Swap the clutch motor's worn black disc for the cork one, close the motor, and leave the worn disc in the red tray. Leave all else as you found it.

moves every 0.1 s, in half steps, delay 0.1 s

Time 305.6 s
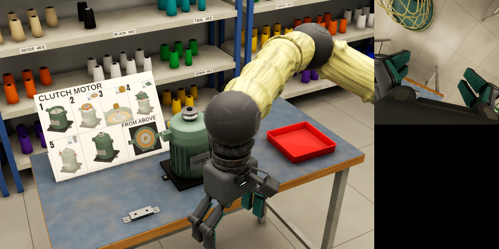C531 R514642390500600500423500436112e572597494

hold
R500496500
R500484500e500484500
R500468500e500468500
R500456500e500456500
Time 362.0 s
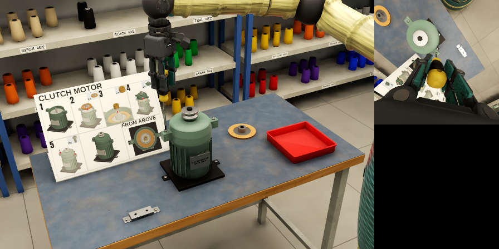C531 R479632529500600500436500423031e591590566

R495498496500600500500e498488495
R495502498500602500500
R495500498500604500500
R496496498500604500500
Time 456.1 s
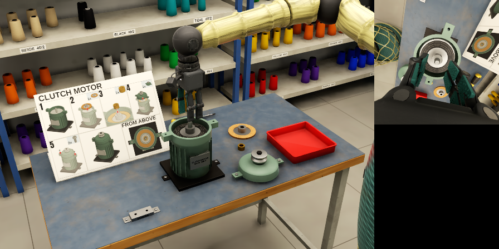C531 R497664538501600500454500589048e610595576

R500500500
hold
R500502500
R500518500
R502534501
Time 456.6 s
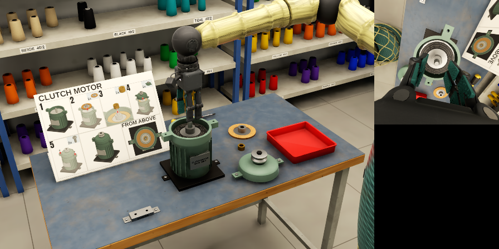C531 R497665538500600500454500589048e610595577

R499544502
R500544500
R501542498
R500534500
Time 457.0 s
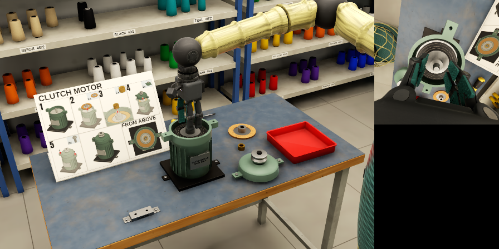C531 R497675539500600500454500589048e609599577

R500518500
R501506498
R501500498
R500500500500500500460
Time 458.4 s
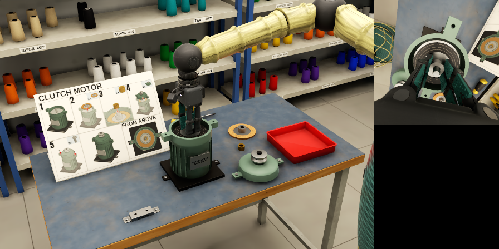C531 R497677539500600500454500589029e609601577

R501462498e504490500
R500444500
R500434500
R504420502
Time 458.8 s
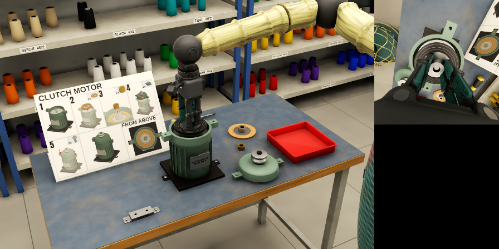C531 R498665539500600500454500589029e610596577

R514420504
R546454514
R581500524
R598526531e594520536
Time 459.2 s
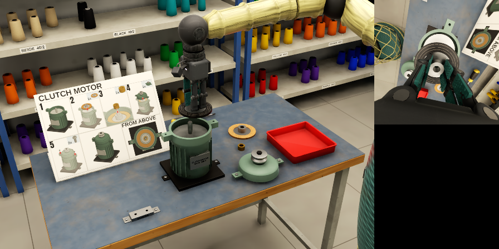C531 R507657542500600500454500589029e620591580

R599532534
R596534530
R597534529
R597532529
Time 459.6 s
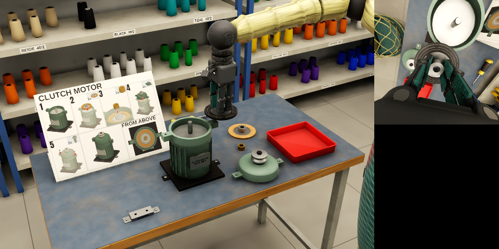C531 R528665549500600500454500589029e642596586

R596532530e599526514
R596532530e601530511
R596534530
R596532530
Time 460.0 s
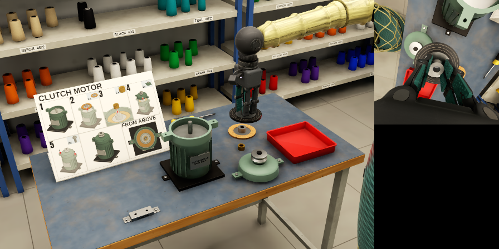C531 R550673556499600500454500589029e664601588

R596532530
R596532530
R597532529
R595532528e605536482
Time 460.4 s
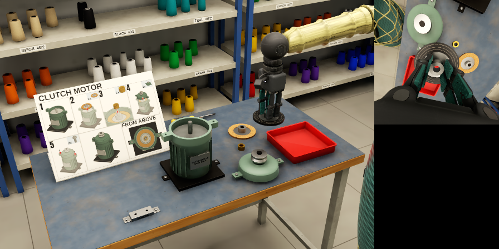C531 R571680562500600500454500589029e687606586

R594532530
R594538530
R589542527
R570556521
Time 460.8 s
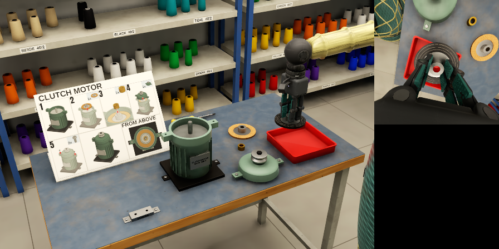C531 R591689569500600500454500589029e709614581

R546568514
R524562506
R508542501
R501518498
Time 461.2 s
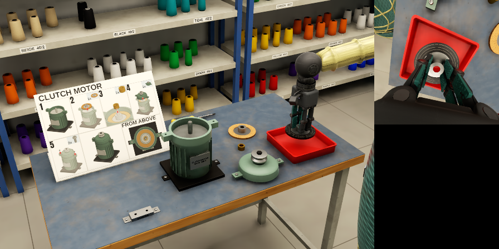C531 R598702571500600500454500589029e714617579

hold
hold
hold
R500510500
R503522499
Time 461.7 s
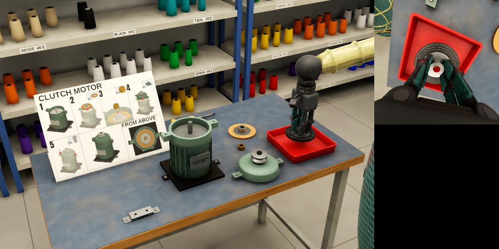C531 R598702571500600500454500589029e714618579

R504534500
R504540500
R503534499
R503524499
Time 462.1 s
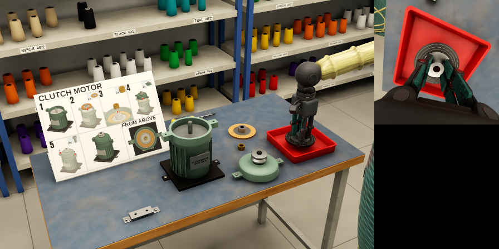C531 R599711571500600500454500589029e713619579

R501512498
hold
hold
hold
R500502500
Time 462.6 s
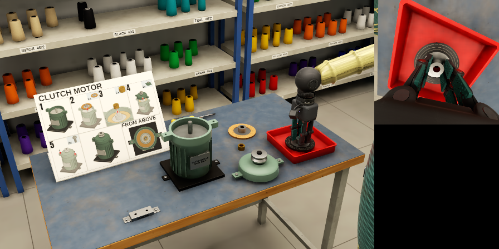C531 R599713571500600500454500589029e712620579

R500506500
R499510497
R499510497e499510502
R500498500
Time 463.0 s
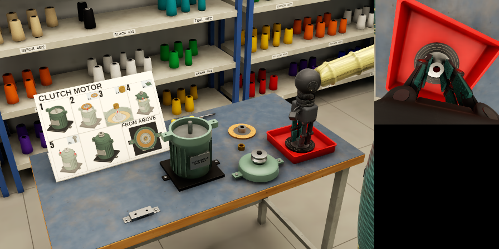C531 R599715571500600500454500589029e712620579

hold
hold
R499498497
hold
hold
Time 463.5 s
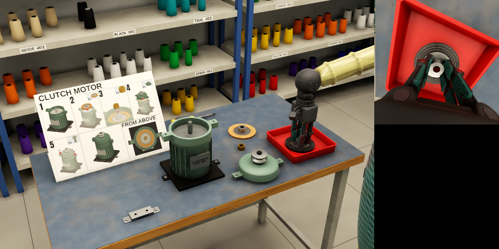C531 R599715571500600500454500589029e712621579

R500498500500500500519
Re498490499
hold
hold
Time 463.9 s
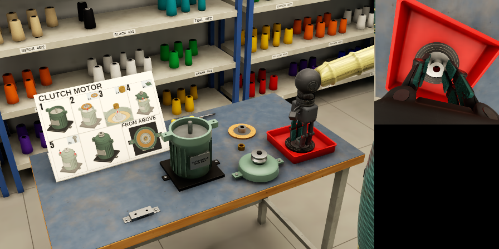C531 R599714571500600500454500589048e712620579

hold
hold
R499484497
R499464497
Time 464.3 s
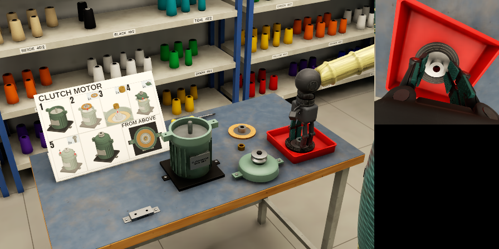C531 R599713571500600500454500589048e712619579

R498444499
R492438503
R462456520
R428480538e428488529
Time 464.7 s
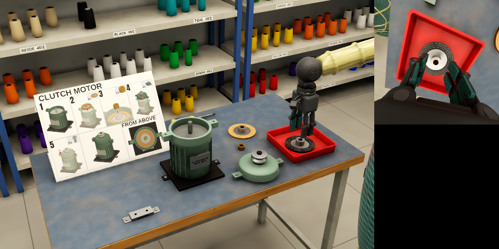C531 R596702573500600500454500589048e711616580

R409496546e410492534
R408500548
R410500547
R409498546
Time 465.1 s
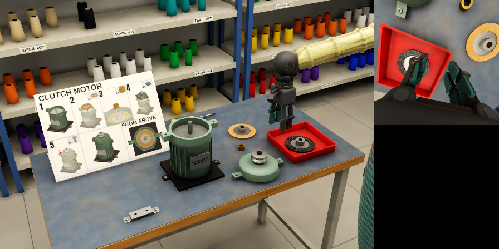C531 R574702585500600499454501589048e692614586

R406500547
R408502548
R414502544e416504510
R423500540
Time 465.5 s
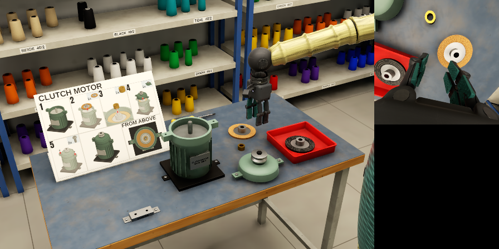C531 R557702594501600499454501589048e671613589

R442500531
R462498520
R483500508
R495498502
